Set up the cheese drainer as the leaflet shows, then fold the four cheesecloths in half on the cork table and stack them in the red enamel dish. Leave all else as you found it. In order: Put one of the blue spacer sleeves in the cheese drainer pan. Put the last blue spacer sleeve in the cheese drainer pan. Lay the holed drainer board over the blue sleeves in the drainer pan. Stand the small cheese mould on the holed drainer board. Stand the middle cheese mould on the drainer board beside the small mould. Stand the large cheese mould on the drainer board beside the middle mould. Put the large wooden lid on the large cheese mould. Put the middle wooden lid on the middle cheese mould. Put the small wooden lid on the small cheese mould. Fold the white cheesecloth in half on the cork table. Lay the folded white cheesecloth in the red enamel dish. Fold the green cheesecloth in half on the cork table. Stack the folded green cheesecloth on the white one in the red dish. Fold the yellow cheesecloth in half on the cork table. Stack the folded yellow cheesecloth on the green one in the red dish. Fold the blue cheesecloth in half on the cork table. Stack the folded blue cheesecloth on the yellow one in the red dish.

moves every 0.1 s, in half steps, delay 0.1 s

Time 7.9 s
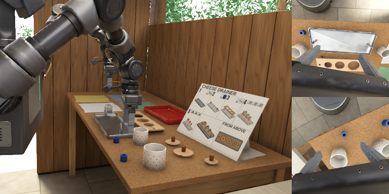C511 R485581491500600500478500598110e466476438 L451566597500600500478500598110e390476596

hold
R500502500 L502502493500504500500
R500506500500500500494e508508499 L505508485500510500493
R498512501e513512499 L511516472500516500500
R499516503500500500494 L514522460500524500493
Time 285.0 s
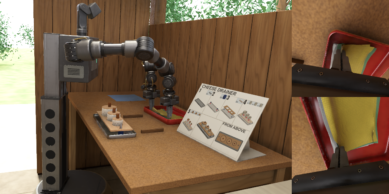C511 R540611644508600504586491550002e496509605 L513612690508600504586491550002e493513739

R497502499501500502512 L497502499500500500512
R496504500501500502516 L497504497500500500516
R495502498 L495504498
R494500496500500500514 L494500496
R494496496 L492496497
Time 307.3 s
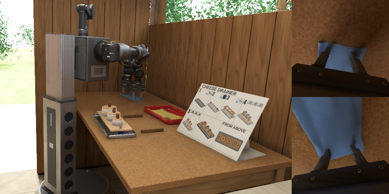C511 R485618790500600500592500539057e489520735 L461618837500600500592500539057e411524808

R500488500 L501486502
R497474499 L497474499
R492464497500500500490 L492464497500500500490
R484454493 L486456492
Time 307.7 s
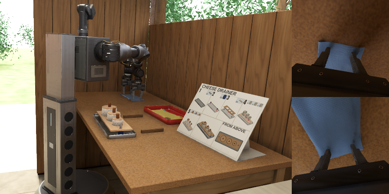C511 R485615790500600500592500539057e490518734 L461615837500600500592500539057e410521809

R479454489500500500507 L479452491500500500504
R473454487 L470456488
R466460485 L466460485
R464468486500500500494 L466468483500500500486
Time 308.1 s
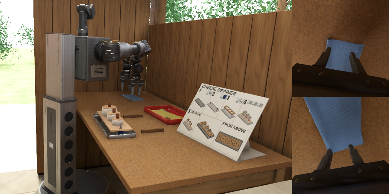C511 R481606788500600500592500539053e492510733 L457606836500600501592500539060e403513814

R467478487 L467476487
R477486490 L475486491
R484492493 L484492493
R492496497 L491496495
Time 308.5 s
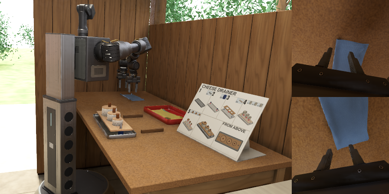C511 R474601786501600500592499539047e492506732 L450601833500600501592499539046e395508819

L497500497
hold
hold
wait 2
R500516494500500500496 L499516498500500500496
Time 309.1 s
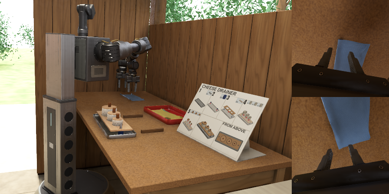C511 R473601785500600500592500539047e492506732 L449601833500600501592500539046e394508819

R498534490500500500493 L500534496500500500491
R500554489 L500552496
R498562490 L502562495e510534498
R500556494 L501556497
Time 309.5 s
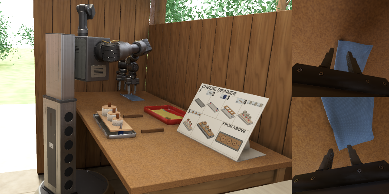C511 R473607784500600500592500539040e493510732 L449607832500600500592500539037e395512819

R499540496 L501540497
R499526498 L499524498
R500516500 L499516498
R500510500 L500510500
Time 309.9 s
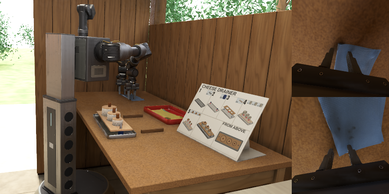C511 R473616783500600500592500538040e493516733 L450616831500600500592500539037e397517818

R500508500 L501508502
hold
R500502500500500500495 L500502500500500500496
R502502499
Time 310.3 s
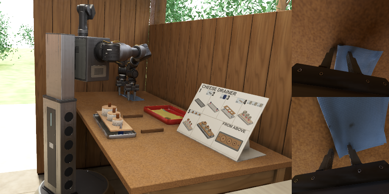C511 R473618783500600500592500539040e492518733 L450618832500600500592500539037e397519818

R503502501500500500491 L503502501500500500492
R504502500 L504500500
R504502500500500500496 L504500500500500500496
R505502502 L505500502
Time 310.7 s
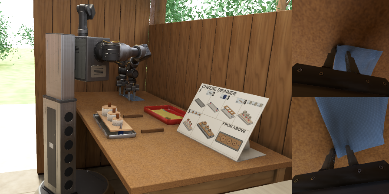C511 R474618783500600500592500539030e492518733 L450618832500600500592500539029e397519818

R505502502500500500494 L505502502500500500495
R505502502 L505500502
R504500500500500500497 L504500500500500500496
R505502502 L505500502
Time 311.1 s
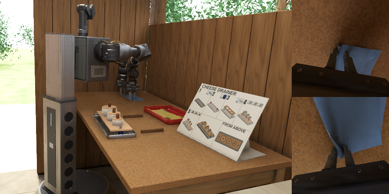C511 R474618783501600500592499539020e492518733 L451618832500600501592500539020e398519818

R505502502500500500495 L505502502500500500496
L505500502
R504502500501500502496 L505500502500500500497
R505502502 L505500502
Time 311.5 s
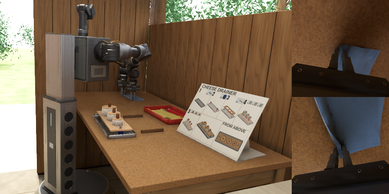C511 R475618784501600500592499539013e492518733 L452618832500600500592500539012e399519817

R507502502500500500496 L505502502500500500497
R507502502 L505502502
R507502502500500500497 L505502502500500500505
R505502502500500500497
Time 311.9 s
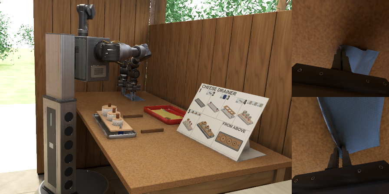C511 R476618784500600500592500539010e493518733 L453618833500600500592500539002e400520816

hold
hold
R500502500500500500495 L500500500500500500495
hold
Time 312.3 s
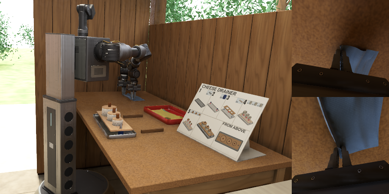C511 R477618784500600500592500539009e493518733 L453618833500600500592500539004e401520816

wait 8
L501502502
hold
hold
R505492502 L505492502
R510480503 L508480503
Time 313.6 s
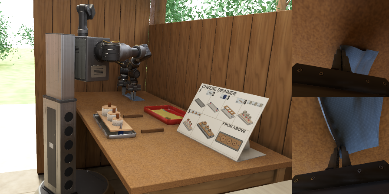C511 R476618784500600500592500539009e493518733 L453618833500600500592500539002e401520816

R513466506 L513466506
R515454505 L516456507
R517446506 L520444507
R517440506 L520440507
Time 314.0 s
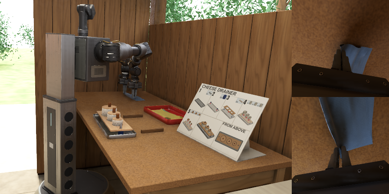C511 R479612785500600500592500539009e494514732 L456612834500600500592500539002e402516815

R518438508 L521438509
R516438507 L518438508
R517438506 L518436508
R519436505 L517436504
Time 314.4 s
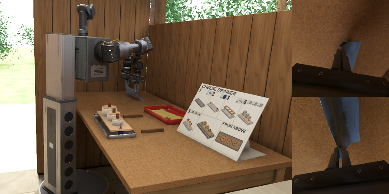C511 R483599787500600500592500539009e495505731 L460599836500600500592500539002e406510812

R525438503499496498500 L517436500500494500500
R530442499501490497500 L513442490502490499500
R533456496503484497500 L508454482503484497500
R535472491503478497500 L500468472505478496500
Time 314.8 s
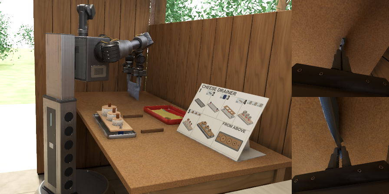C511 R487587788501600501591499542009e495497729 L463587836500600501591499542002e408503809

R532486489505476496500 L496480467505476496500e474474515
R532490489505476496500 L498486467505476496500e476472509
R530492488505476496500 L497488465505476496500e480476508
R531492490505478496500 L496490463503478497500e483482507
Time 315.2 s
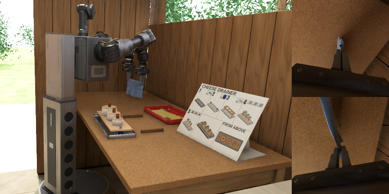C511 R494582786503600504583495556009e499492724 L463581830503600505583495556002e403497811

R531490490505478496500 L496488463503478497500e487486505
R527492492506476498500 L498490462505476496500e492486501
R528492494505476496500 L498490462505476496500e494478496
R528492494505476496500 L497490460505476496500e498480494
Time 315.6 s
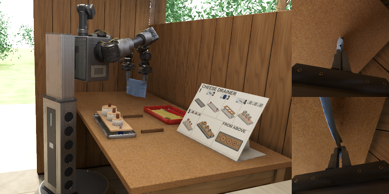C511 R500581784505600508572491568009e504489720 L462579822505600509572491568002e400494812

R528490494505478496500 L497490460503476497500e500488496
R526488494505476496500 L499492460503476497500e503486492
R526490494505476496500 L502492461505478496500e509474484
R526490494505476496500 L501490459505478496500
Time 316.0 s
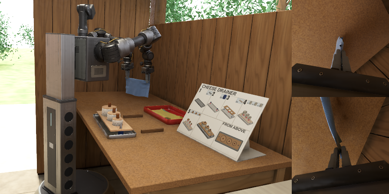C511 R506579783506599513560486579009e507487716 L462578814506599513559487579002e400490811

R523490493505478496500 L500490457505476496500
R522488496505478496500 L503490458503476497500e516484481
R521488498505476496500 L504492460503476497500e520474473
R520490496503476497500 L503492458505476496500
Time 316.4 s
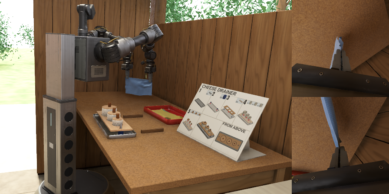C511 R511577782506598517545482587003e510485712 L462576806506598517545482588002e403486808

R522490496503478497500e518500480 L504492455505476496500
R518488497505478496500 L505492457505478496500e523484472
R516490498505480496500 L505494464504480499500e523476465
R512492497503482497500 L503496469504484499500e521482470
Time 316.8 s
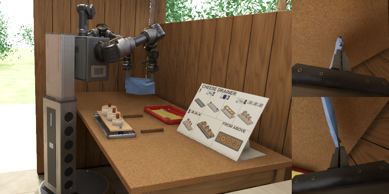C511 R515575781506598521530478593003e513484708 L463574797506598521529478593002e407482802

R510492498504486499500 L503496475501488497500e514490482
R506494500502492499500 L502498484501490497500e509496490
R504498500500496500500 L501498491e506500493
R501500502500498500500
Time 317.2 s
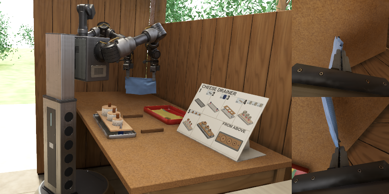C511 R517573781505597524520476595003e514483706 L464573792505597524520476595002e410480798

hold
hold
hold
B500500499
B500500492
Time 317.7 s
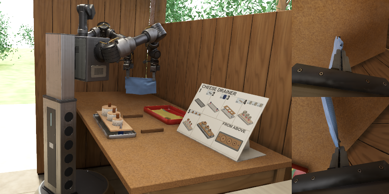C511 R517573781505597524519476595003e514483706 L464573791505597524519476595002e410480797

B499500481
R503498497 L501500497 B499500469
B499500459
L505500496 B499500450
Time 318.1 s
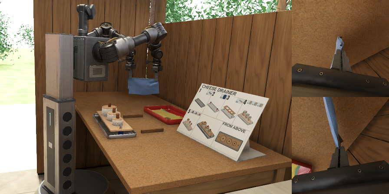C511 R522573774506597523524476594003e515483699 L469573787506597523524476594002e416480796

R501500497 B498500443
B498500435
R499500498 L499498498 B498500430
B497500425
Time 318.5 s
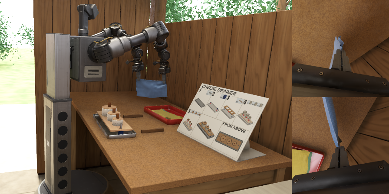C511 R538573744510597522542476587003e516483675 L489573768511597522542476587002e436480788

R500500496 B497500423
B498500422
B498500422
B497500426
